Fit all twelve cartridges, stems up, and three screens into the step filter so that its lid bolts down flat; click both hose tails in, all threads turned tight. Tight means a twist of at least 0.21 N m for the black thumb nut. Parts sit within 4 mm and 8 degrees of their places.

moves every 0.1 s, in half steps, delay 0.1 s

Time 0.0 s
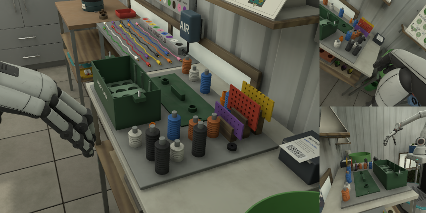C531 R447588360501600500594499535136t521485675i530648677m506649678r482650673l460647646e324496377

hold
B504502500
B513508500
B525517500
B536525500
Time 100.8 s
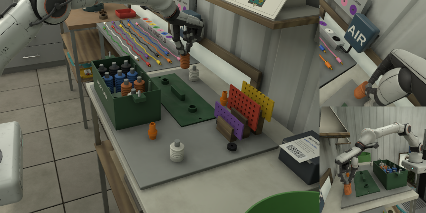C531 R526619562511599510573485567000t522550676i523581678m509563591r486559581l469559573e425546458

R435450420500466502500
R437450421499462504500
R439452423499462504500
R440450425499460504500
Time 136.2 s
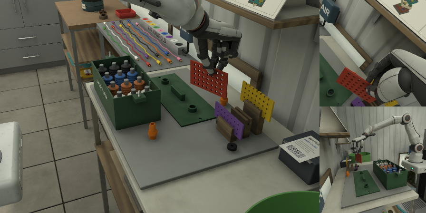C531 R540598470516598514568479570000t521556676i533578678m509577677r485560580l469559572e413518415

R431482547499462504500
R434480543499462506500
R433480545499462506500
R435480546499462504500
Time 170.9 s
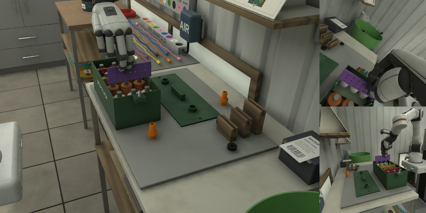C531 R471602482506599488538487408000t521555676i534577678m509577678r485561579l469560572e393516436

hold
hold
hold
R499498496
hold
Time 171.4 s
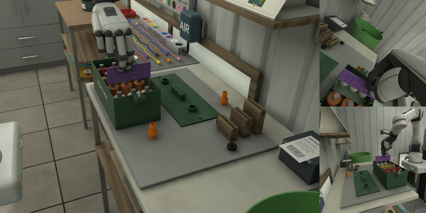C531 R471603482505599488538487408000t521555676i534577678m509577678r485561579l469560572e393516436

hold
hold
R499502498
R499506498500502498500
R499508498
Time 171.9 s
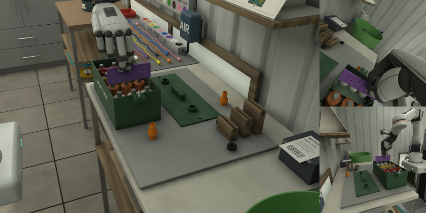C531 R471603482505599488538487408000t521555676i534577678m509577678r485561579l469560572e393516436

R498508500499502498500
R498508500
R499508498
R499508496
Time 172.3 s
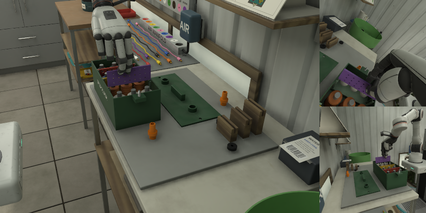C531 R471605482506599487537486408000t521555676i534577678m509577678r485561579l469560572e394516437

R499508498
R499508498
R499498498
hold
hold
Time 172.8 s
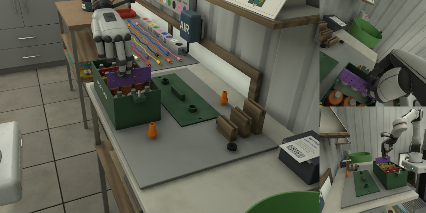C531 R471607482507599487537486408000t521556676i534577678m509577678r485561579l469560572e394516437

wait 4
R499490498
R499482498
hold
R500494498
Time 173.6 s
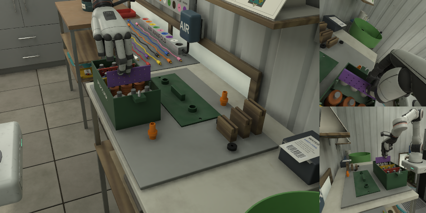C531 R471605482506599487537486408000t521556676i534577678m509577678r485561579l469560572e394516437

R500498498
hold
hold
R499500498502502500500
R499502498
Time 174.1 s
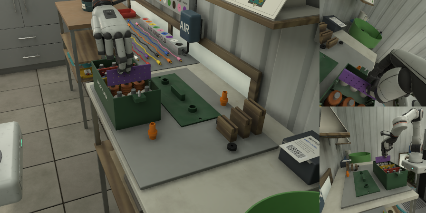C531 R471604482506599487537486408000t521556676i534577678m509577678r485561579l469560572e394516437

R500504498
R500506498
R499508496
R499508496
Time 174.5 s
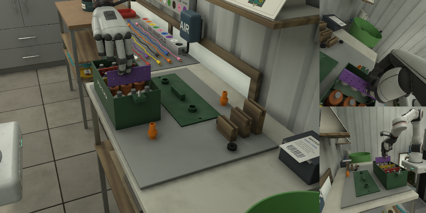C531 R471606482506599488536487408000t521556676i534577678m509577678r485561579l469560572e394516437

R499508498
R499506498
R499508498
R499508496
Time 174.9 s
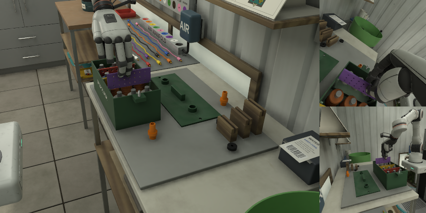C531 R471608482506599488536487408000t521556676i534577678m509578678r485561579l469560572e394517437

hold
hold
hold
R500514498
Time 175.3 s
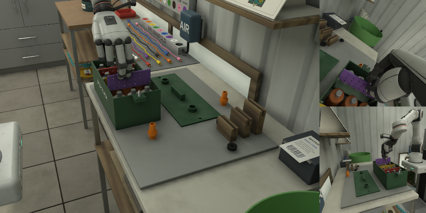C531 R471609482506599488536487408000t521555676i534577678m509578678r485561579l469560572e394517438

R500530498
R500540498
R500538498
R499532496
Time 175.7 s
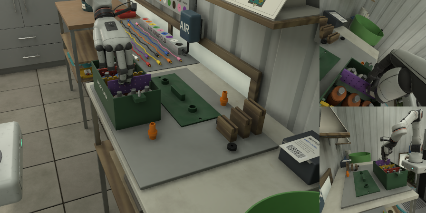C531 R471615482506599488536487408000t521555676i534577678m509578678r485561579l469560572e396518439

R499522496
R499510498
hold
hold
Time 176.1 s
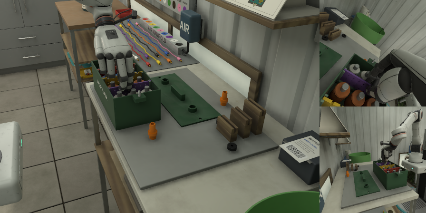C531 R471620482506599488536487408000t521555676i534576678m509577678r485561579l469560572e397519441

Rt502509497i499496498m499496498
Rt501503499i500499499m500498499
Rt500499500i500501500m500501500
Rt500499500i500501500m500501500
R499496496t500498500i500502500m500502500
R499490496t500498500i500502500m500503500
R500474498t500494500i500507500m500506500r500499502l500499502
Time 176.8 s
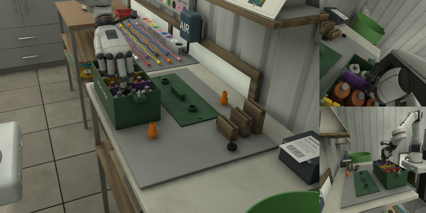C531 R471620482506599488536487408005t521553677i534579678m509579678r485561579l469560572e397519441

R500460498500498500500t500490500i500511500m500510500
R506456501502494500500t500486500i500514500m500513500r500497508l501497507
R513460505502488500500t500490500r500498505l501498504
R526468513500478500500r501496506l501498507
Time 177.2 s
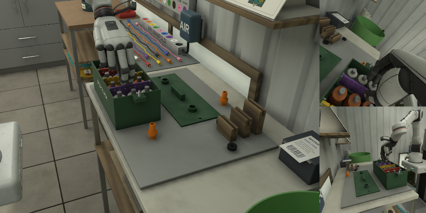C531 R472612483506599489539488409030t521540677i534592678m509592678r486558585l469557577e395517438

R536478519500468500500r500498505l501499506
R541484525502464500500r500498504l501499506
R543486525502462500500r500500503l501500503
R542490523502460500500r500501502
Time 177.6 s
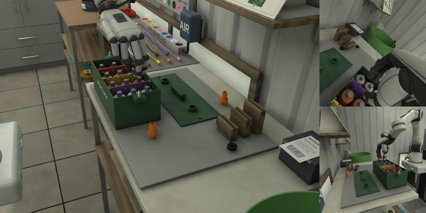C531 R480608487508599491559488420036t521537677i534595678m509595678r486555591l470555584e394516437

R540494522502462500500r500501502
R540496522502462500500r500501502
R540498522502462499500
R538500522502460499500
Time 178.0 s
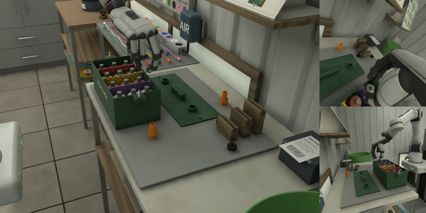C531 R490607493508599493580489441036t521537677i534595678m509595678r486557593l470556585e394516435

R536502521504460501500
R534506519504462501500
R533510518502462499500
R533516518502462499500
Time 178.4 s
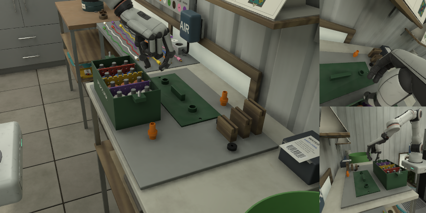C531 R498608498509600496594491466036t521537677i534595678m509595678r486557594l470556585e395515432

R530520520504462501500
R529524517504462501500
R527530517502462500500
R527536517502462500500
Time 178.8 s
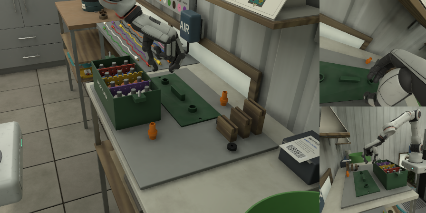C531 R505613503508600499600492495036t521537677i534595678m509595678r486557594l470556585e397515431

R527540517504462501500
R527546517504462501500
R526548519502462500500
R530552522502464499500
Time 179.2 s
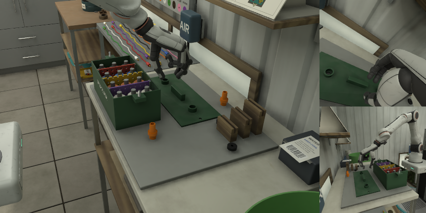C531 R511623507507600501597493523036t521537677i534595678m509595678r486557594l470556585e403517432

R532552522504470499500
R529544517504482501500
R521528514
R511516507502498499500
